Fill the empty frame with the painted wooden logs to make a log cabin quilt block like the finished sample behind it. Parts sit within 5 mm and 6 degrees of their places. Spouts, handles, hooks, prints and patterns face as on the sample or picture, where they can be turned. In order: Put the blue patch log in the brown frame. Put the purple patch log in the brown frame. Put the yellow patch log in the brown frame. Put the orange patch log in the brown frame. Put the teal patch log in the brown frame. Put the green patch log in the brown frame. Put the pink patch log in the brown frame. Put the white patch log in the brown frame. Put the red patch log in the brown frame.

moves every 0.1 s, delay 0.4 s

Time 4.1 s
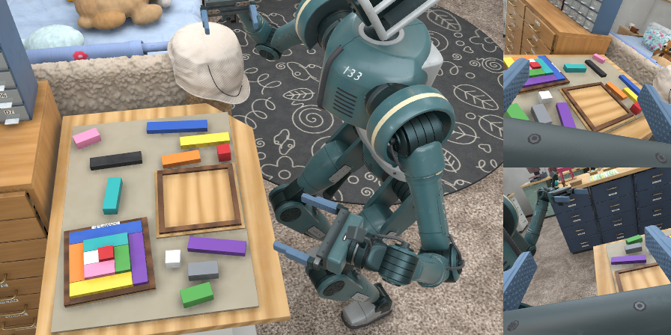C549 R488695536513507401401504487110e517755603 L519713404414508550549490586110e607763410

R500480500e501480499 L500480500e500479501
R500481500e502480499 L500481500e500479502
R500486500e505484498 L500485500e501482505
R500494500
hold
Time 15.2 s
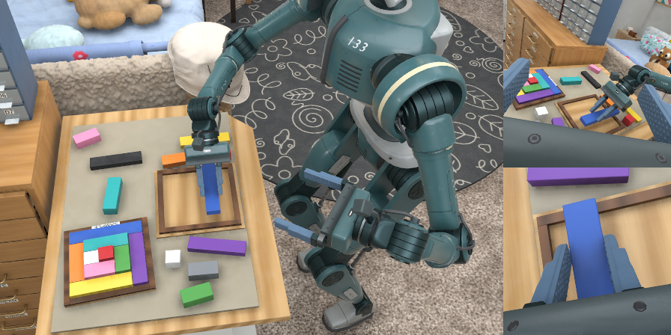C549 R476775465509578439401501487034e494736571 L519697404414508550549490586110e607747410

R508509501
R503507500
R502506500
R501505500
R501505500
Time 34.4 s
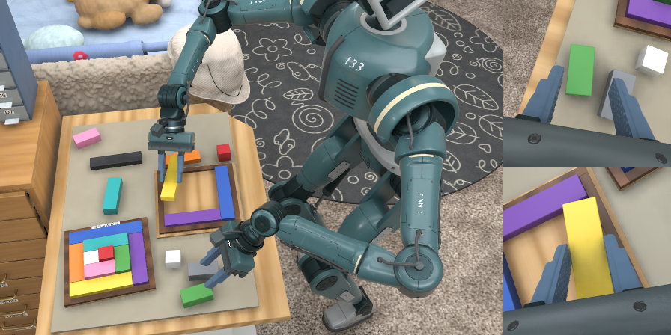C549 R447774473499579439400500502034e476715574 L476766402438577485476500597047e577721378

hold
hold
hold
R500500501
R500501501
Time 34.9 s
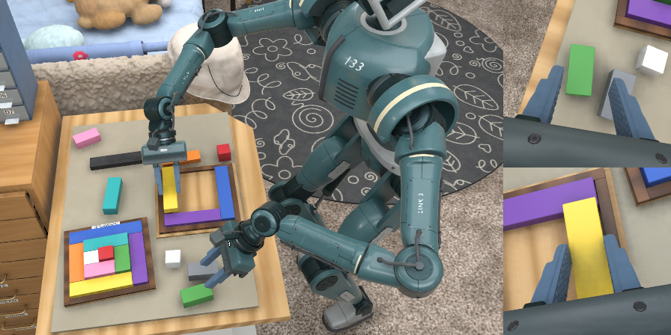C549 R447778470509579440401500486034e477719568 L476766402438577485476500597047e577721378

R500503500499500500500
R499504500
R500504500
R500505500
R500505500
R499505500
R499504500
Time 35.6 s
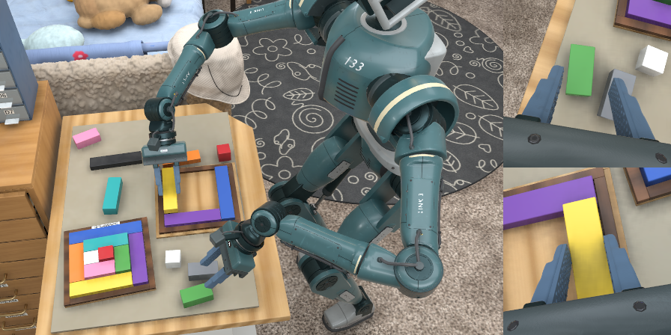C549 R447779470509579439401500486034e477720568 L476766402438577485476500597047e577721378

R499505500
R499504499
R499505499
hold
hold
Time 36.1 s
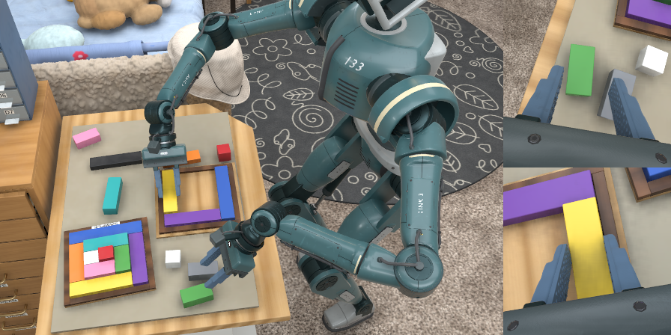C549 R446782470509579439401500486034e477721567 L476766402438577485476500597047e577721378

hold
R500502501500500500511
hold
hold
R500500500
R500496500
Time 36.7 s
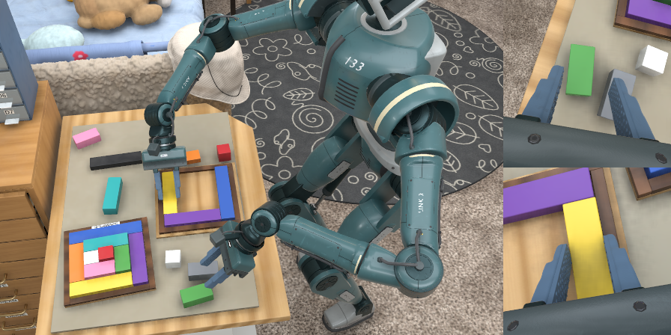C549 R446783470509579439401500486034e477722567 L476766402438577485476500597047e577721378

R500490500
R500480501500504500500
R501472504500509500500
R500473509500514500503
R501481513500517499500
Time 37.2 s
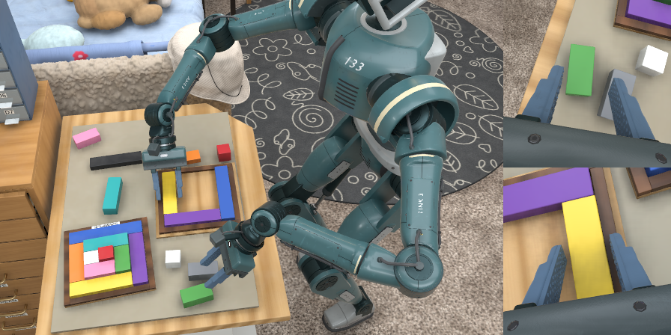C549 R446783470509579439401500486045e477721567 L476766402438577485476500597047e577721378

R501491516500519499500
R501497517500520500500
R501500518500520500500
R501501518500520499500
R501500519500520499500e504496515
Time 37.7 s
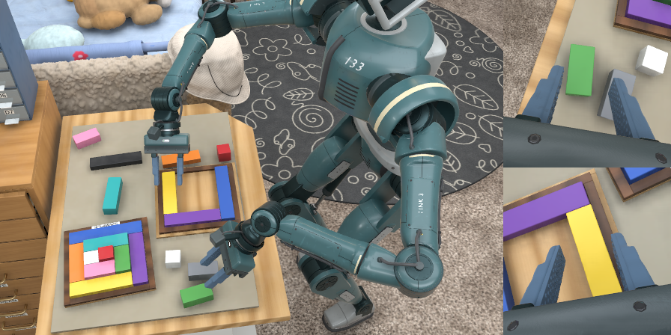C549 R446772474496579439400500508048e477713577 L476766402438577485476500597047e577721378

R501500519500520500500
R500500519500520500500
R501501519500520500500
R501501520500520500500
R501500519500520500500
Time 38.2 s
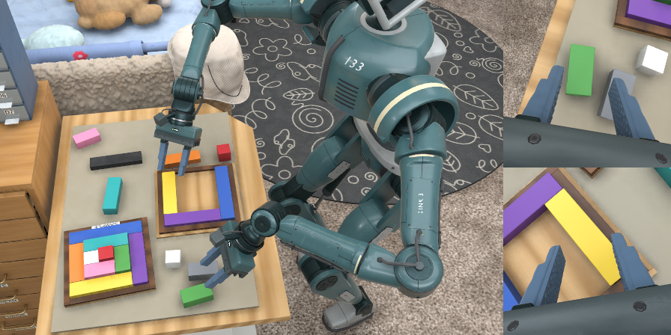C549 R447771484474579444409500542048e479711586 L476766402438577485476500597047e577721378

R501500520500521500500
R501500520500521500500
R501502521500520500500e502503501
R501505520501520499500e501504501
R501509518501520499500e501508498
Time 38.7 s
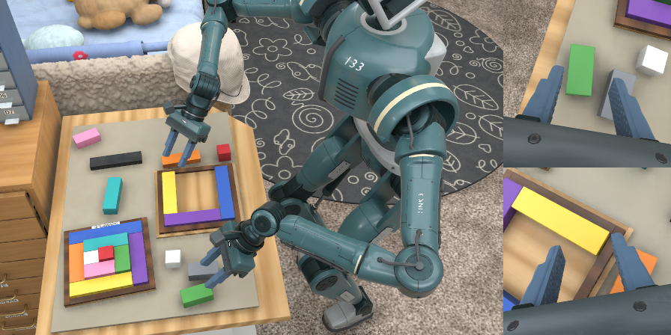C549 R447771494455578457430499572048e482715591 L476766402438577485476500597047e577721378

R502514516500520500500
R501515512500517501500
R501513507500512500500
R500508503500508500500
R500503502
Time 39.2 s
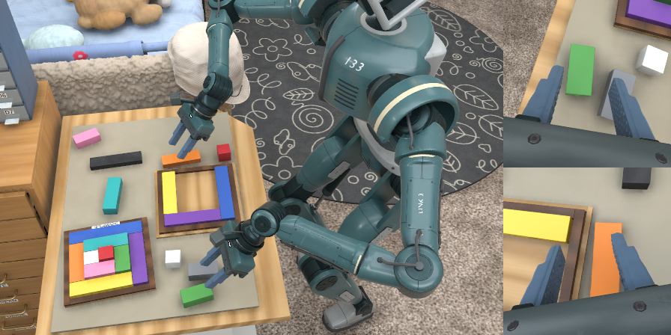C549 R448774504443578476461499592048e483719591 L476766402438577485476500597047e577721378

hold
hold
hold
R500502500
R499504500500501500500
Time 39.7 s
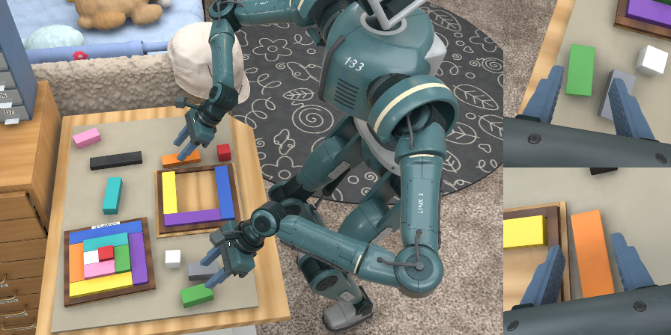C549 R449778507439578486477499597048e483722589 L476766402438577485476500597047e577721378

R499508500
R499510500500501500500
R500511501
R500511501
R500508500
R500505500
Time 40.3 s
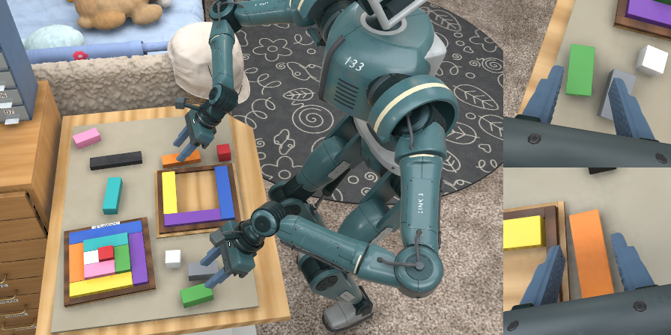C549 R448780507439578487477499597048e484724588 L476766402438577485476500597047e577721378

R500502500
hold
R499500500500500500460
R500500500500500500460
R500500500500500500460
